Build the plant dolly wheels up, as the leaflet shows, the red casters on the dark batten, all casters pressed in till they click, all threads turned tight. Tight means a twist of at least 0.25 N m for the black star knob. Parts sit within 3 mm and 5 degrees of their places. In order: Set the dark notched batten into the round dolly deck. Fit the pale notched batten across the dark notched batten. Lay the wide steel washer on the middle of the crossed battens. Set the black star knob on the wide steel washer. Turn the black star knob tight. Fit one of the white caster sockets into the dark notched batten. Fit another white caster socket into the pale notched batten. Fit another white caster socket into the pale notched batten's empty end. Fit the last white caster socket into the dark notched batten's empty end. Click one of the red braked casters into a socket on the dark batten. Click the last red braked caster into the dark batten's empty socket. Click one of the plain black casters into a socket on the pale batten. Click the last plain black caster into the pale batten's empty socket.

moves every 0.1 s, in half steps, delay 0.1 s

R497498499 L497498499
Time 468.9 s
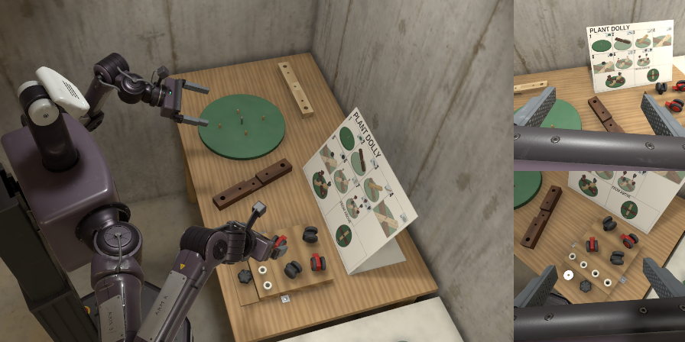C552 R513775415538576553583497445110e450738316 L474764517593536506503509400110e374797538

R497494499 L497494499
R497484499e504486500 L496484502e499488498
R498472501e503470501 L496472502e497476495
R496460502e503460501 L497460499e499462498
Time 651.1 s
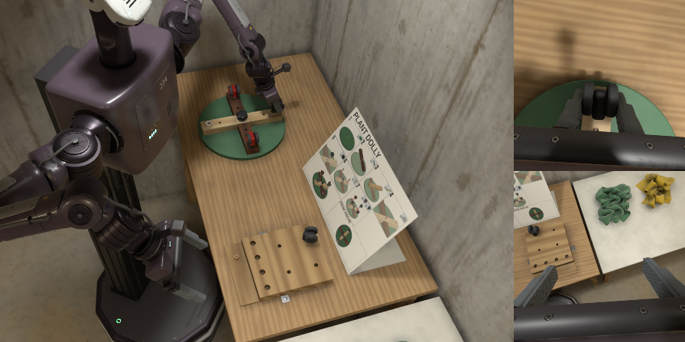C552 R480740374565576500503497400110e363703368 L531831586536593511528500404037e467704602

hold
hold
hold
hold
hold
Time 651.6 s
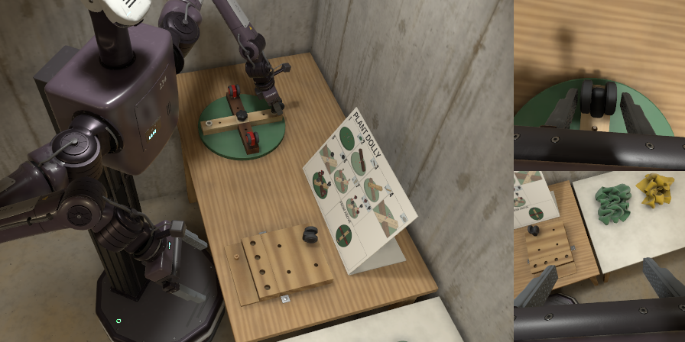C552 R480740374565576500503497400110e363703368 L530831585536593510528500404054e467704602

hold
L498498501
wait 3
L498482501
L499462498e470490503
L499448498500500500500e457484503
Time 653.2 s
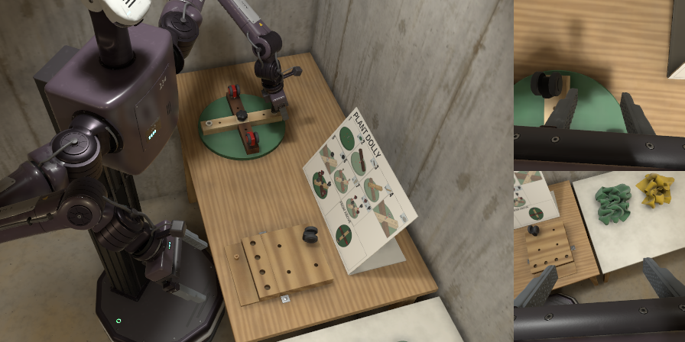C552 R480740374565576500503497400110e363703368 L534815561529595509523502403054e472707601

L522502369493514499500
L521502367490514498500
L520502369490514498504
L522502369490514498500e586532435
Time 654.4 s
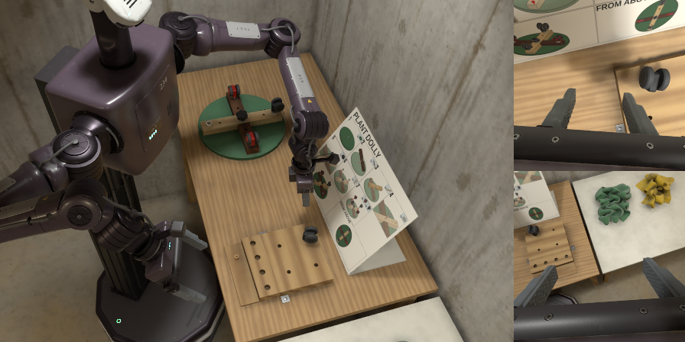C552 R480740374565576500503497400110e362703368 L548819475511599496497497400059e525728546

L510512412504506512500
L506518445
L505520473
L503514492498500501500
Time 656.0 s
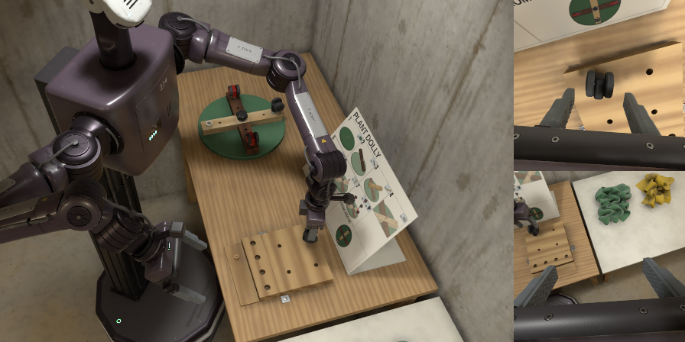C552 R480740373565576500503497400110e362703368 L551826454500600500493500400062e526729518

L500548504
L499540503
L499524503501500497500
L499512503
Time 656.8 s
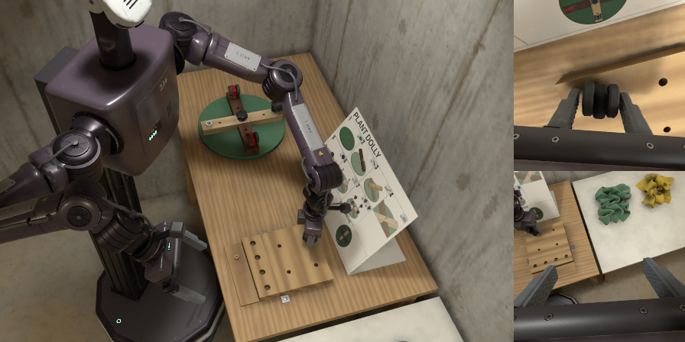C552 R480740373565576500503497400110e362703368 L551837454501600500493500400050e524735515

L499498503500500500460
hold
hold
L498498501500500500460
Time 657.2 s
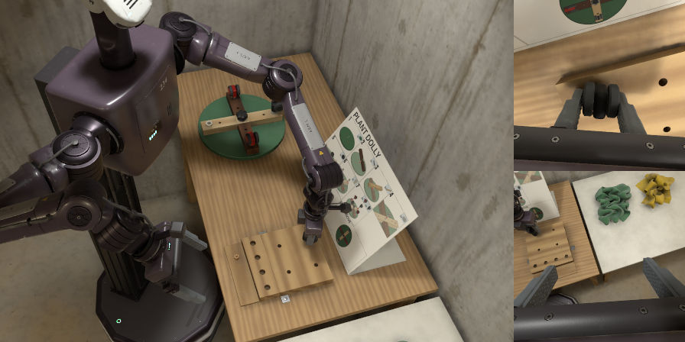C552 R480740373565576500503497400110e362703368 L551837454500600500493500400038e524735515

hold
L497498504
hold
hold
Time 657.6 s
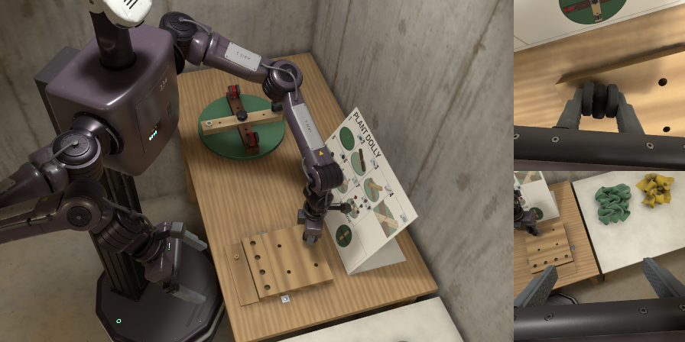C552 R480740373565576500503497400110e362703368 L551837454501600500493500400038e524735515

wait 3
L499482503
L497464504
L496452504498500501500
L490448512495502503500
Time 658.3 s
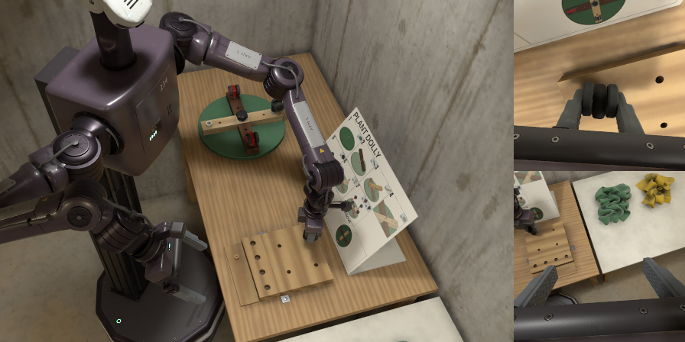C552 R480740373565576500503497400110e362703368 L551833454501600500493500400038e525733516

L478456527492502506500
L463468547488502508500
L444476568483502511500
L431480586478502515500
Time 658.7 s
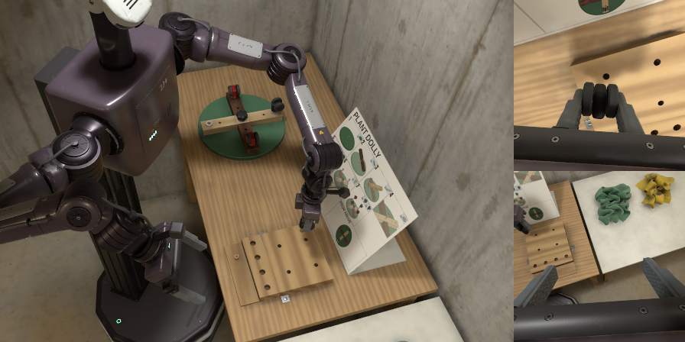C552 R480740373565576500503497400110e362703368 L546824459497600494491494401038e527730529

L423486596478504515500
L420488600478504515500e453488635
L420490600479502517500e440480628
L423492601481500516500e429478618
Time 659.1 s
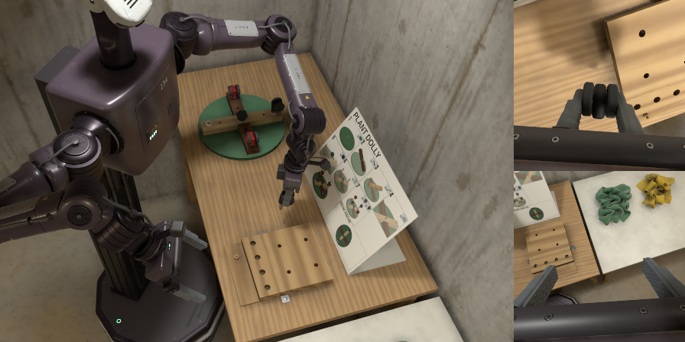C552 R480740374565576500503497400110e362703369 L531821479487597479491478403038e520729561

L425494602484498512500e421472606
L426494603487496511500
L427494605491496509500
L426494608495494507500
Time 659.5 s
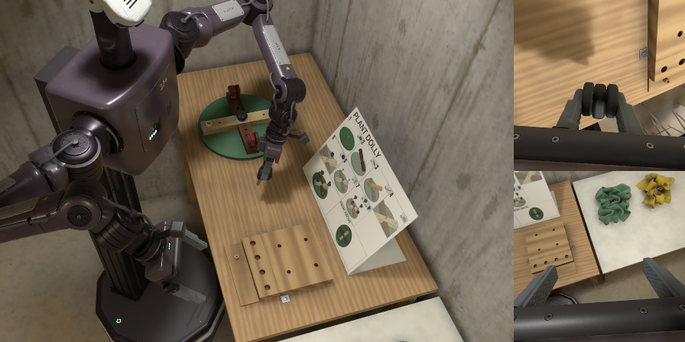C552 R480740374565576500503497400110e362703368 L514819501478592467495465406038e502722585

L428494607502490504500
L430494606507488501500
L428496607513486498500
L428494607518484496500
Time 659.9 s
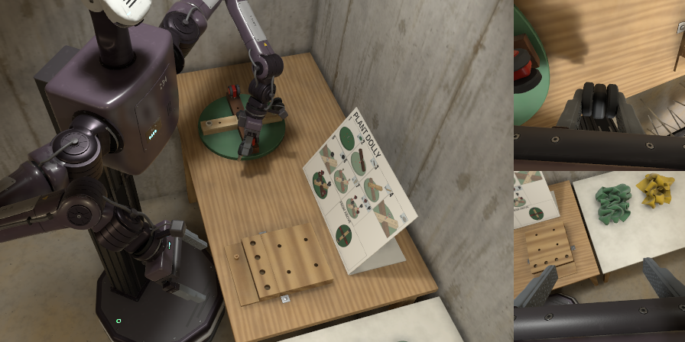C552 R480740374565576500503497400110e362703368 L499818525478591466502465406038e481710599

L428492607522482491500e394434512
L428492607527482487500e391430500
L425490602530478483500e395424485
L424492594531478482500e405426475
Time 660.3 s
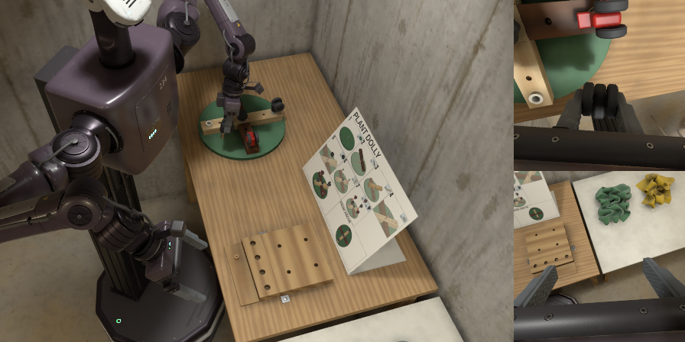C552 R480740374565576500503497400110e363703368 L483817549488597479513480403038e457695602

L436504578528482484500e435448476
L453518563522486487500e463476485
L473526540513490491500e487500497
L490528521e505516506
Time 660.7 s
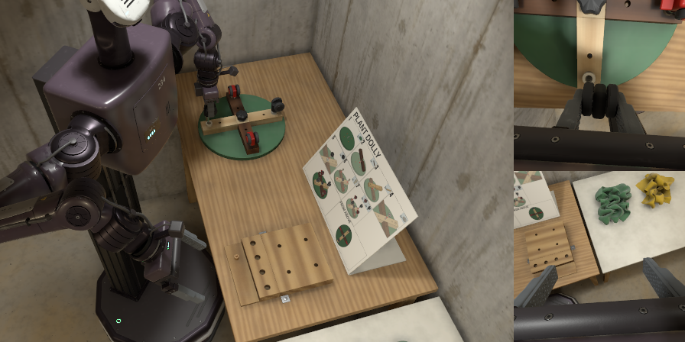C552 R480740374565576500503497400110e363703368 L470818566501600498526498403038e442684597

L499518507502500499500
hold
L499500498
hold
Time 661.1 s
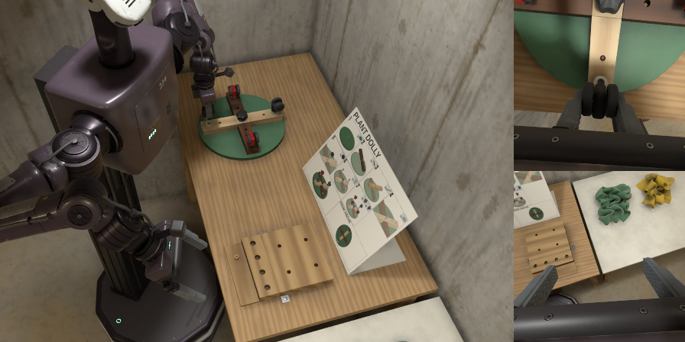C552 R480740374565576500503497400110e363703368 L468822569503600501527500404038e443686598

L500500500
L508506503500498500500
L514514502
L512522501
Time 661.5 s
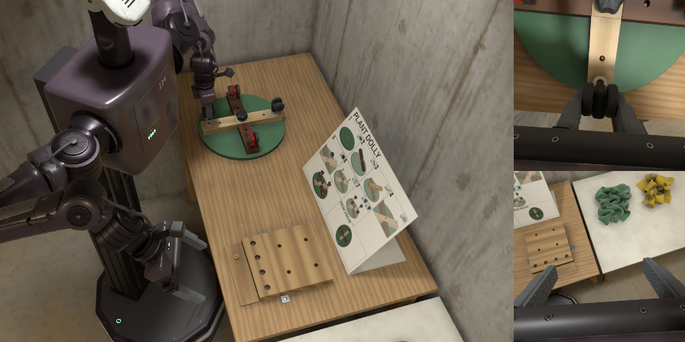C552 R480740374565576500503497400110e363703368 L469822569503600501528500404038e444687599

L505522502
L500514500
hold
hold
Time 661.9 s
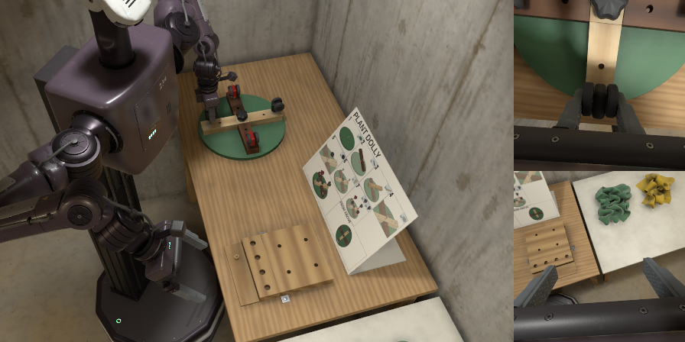C552 R480740374565576500503497400110e363703368 L471827569503600501528500404038e448691600

L500498500
L500498500
hold
hold
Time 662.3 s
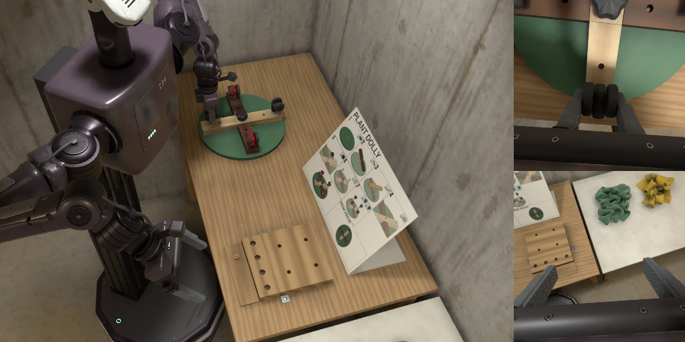C552 R480740374565576500503497400110e363703368 L471827569503600501528500404038e448691600

L498508501
L498516501e524514504
L500520500e536514505
L498522501e538516504
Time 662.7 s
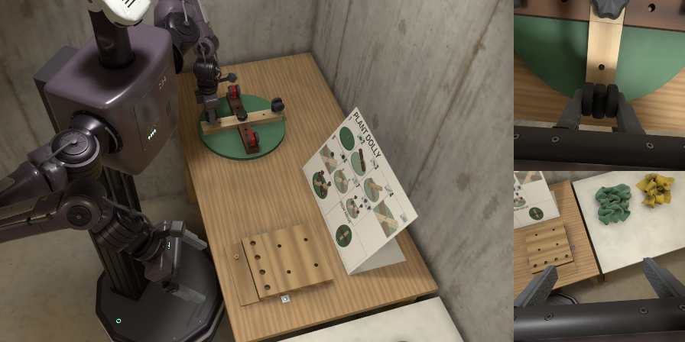C552 R480740374565576500503497400110e363703368 L471828569503600501528500404038e451692601

L498520501e530516503
L499520498e530516503
L499526498e541520502
L499532498
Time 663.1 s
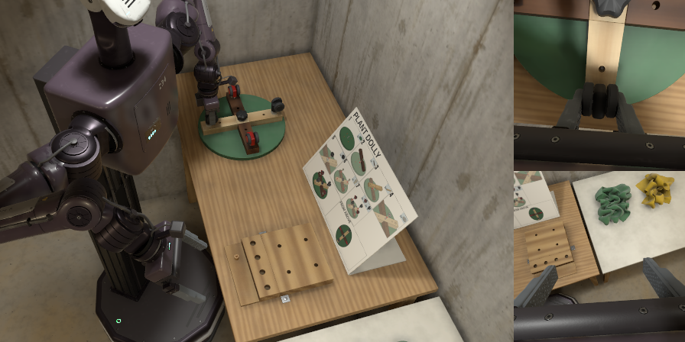C552 R480740373565576500503497400110e363703368 L471831569503600502528501404038e456693601

L499534498
hold
L502502504
hold
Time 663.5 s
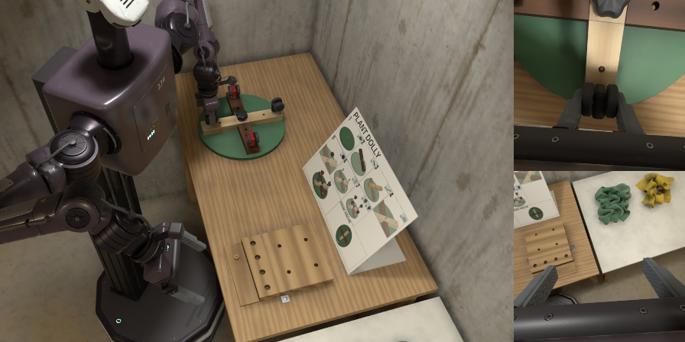C552 R479740373565576500503497400110e363703368 L471831569503600502528501404038e458693601

hold
hold
hold
L500500500500500500500
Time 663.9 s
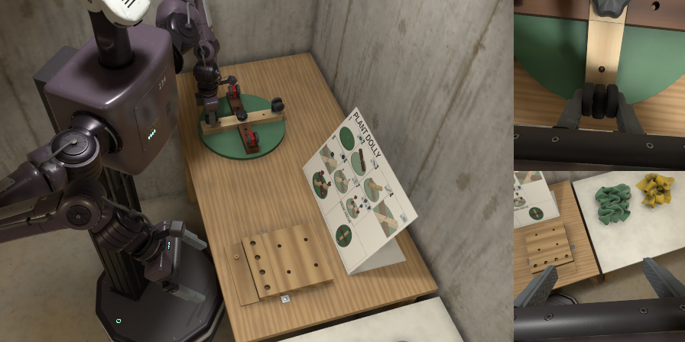C552 R480740374565576500503497400110e363703368 L471831569503600501528500404037e458693601

hold
hold
hold
hold
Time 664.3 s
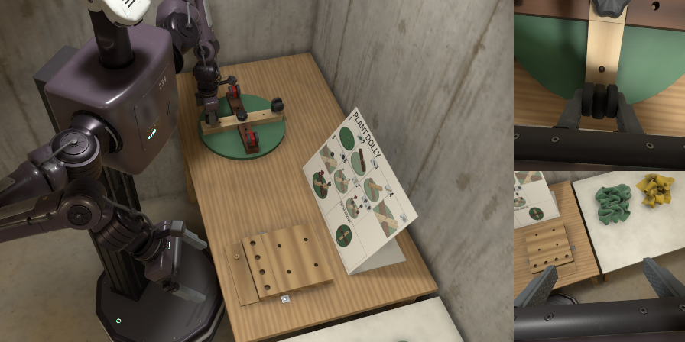C552 R480740374565576500503497400110e363703368 L471831569503600501528500404037e458693601

hold
hold
hold
L500500500500500500517
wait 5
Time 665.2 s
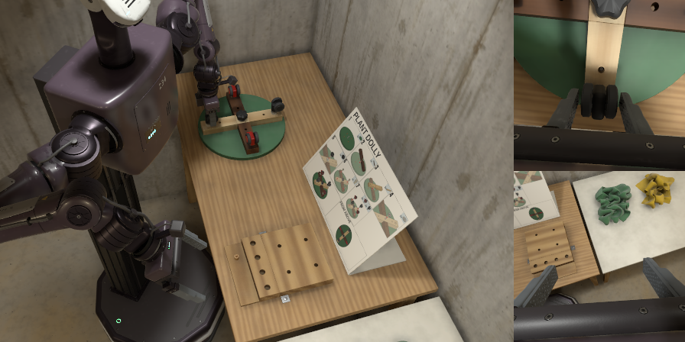C552 R480740374565576500503497400110e363703368 L471831569503600501528500404054e458693601

hold
hold
R498500501
hold
L497500499
hold
L497500499
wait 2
L498498501
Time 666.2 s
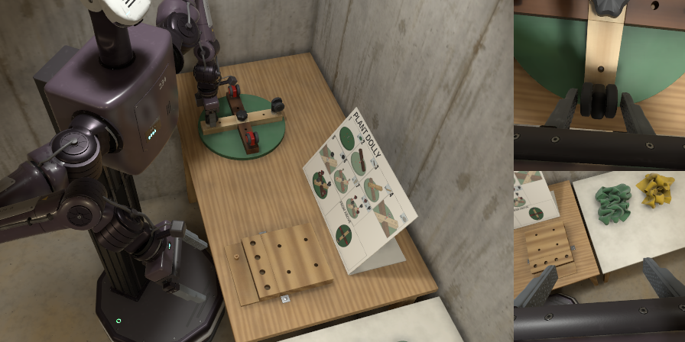C552 R480740374565576500503497400110e363703368 L471831569503600501528500404054e458693601

L500486500
L501470502
L501450502
L502434499
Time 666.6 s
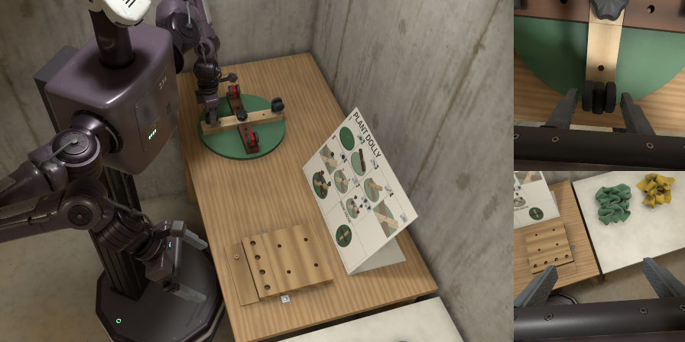C552 R480740374565576500503497400110e363703368 L471826569503600501528501404054e456690601

L513432491e451450477
L526444485501502497509
L529466486500502496500
L526484489498502496500
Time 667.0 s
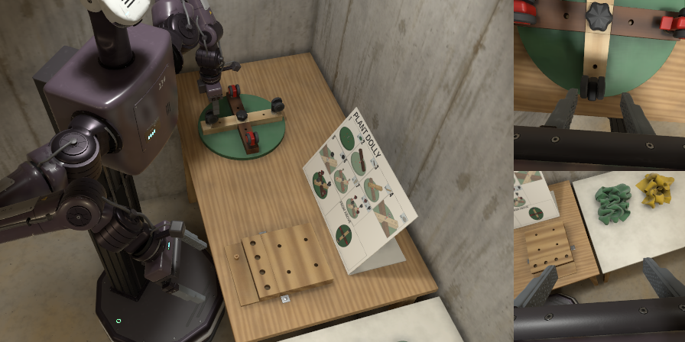C552 R480740374565576500503497400110e363703368 L475813567505600502527500404054e446680596

L522492491499502498500
L520492490501502497500e491514504
L522492489501502497500e464532509
L521490492501502497500e436556510
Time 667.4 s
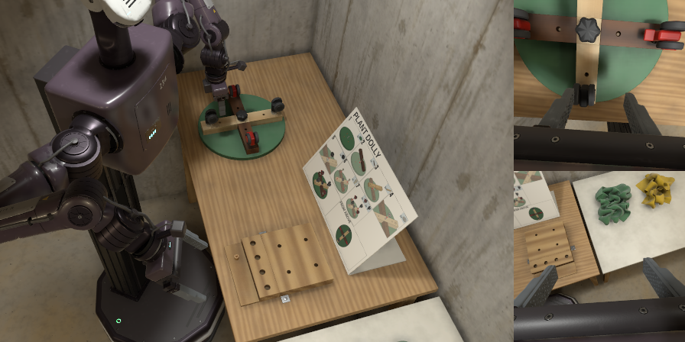C552 R480740374565576500503497400110e363703368 L480811565506600502526500403063e445680596

L520490490501502497509e417584508
L544492476499504494500e465590515
L578492459500508491509e545574527
L599492451501510488500e595552529
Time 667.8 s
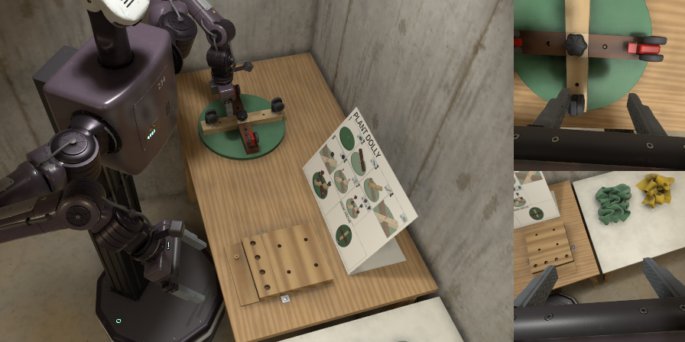C552 R479740374565576500503497400110e363703368 L488809560510599501523499403079e433696599

L607494449503510487510e615542521
L606494448503510487500e619540510
L601492448502510486509
L598492449502508486500
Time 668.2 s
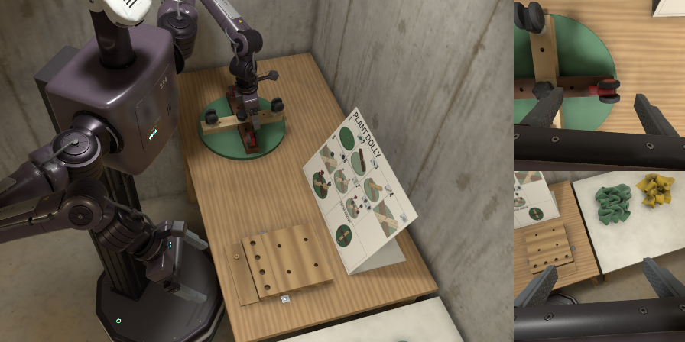C552 R481740374565576500503497400110e363703368 L512808549520598502515499401098e456706603

L596492450503508487510
L589492454502508490500
L574494461503506492500
L556496473501504493500
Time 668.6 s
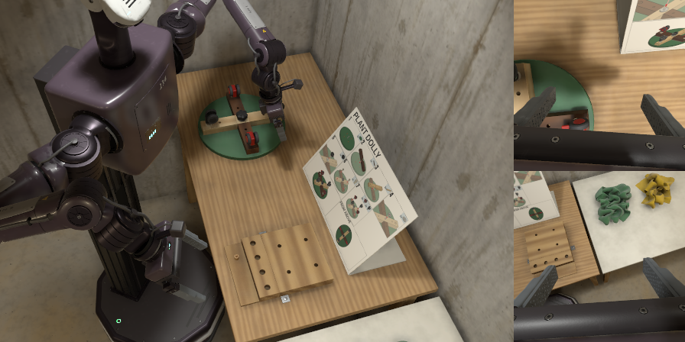C552 R480740374565576500503497400110e362703368 L532806538528596502509500400110e479711599

L536496482500502496500
L516496492
hold
hold
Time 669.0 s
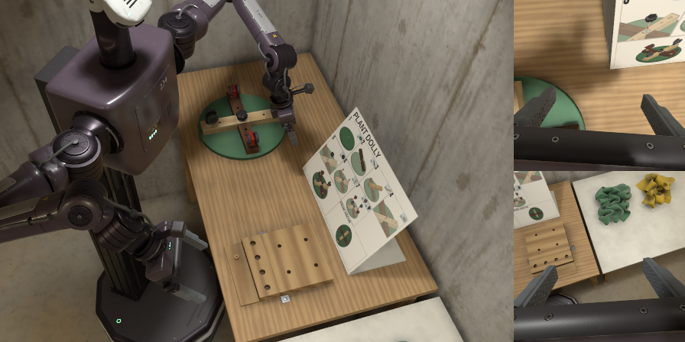C552 R480740374565576500503497400110e362703368 L540806535530595502508500400110e487713596

hold
hold
hold
hold
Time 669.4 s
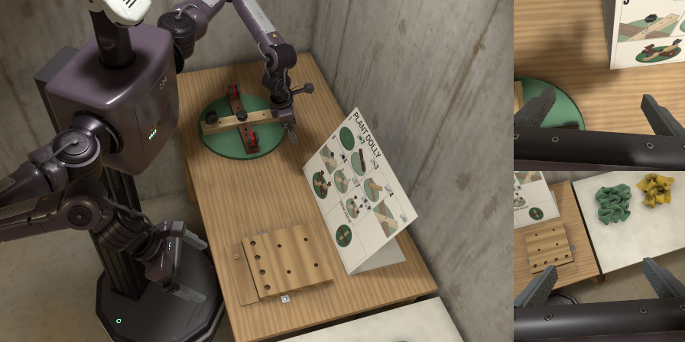C552 R480740374565576500503497400110e362703368 L539806535530595502508500400110e487713596

L497500499
hold
hold
hold
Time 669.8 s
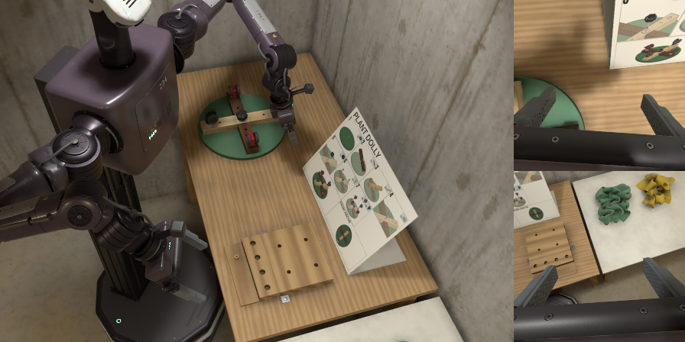C552 R480740374565576500503497400110e362703368 L539806535530595502508500400110e488713596

L498498501
done
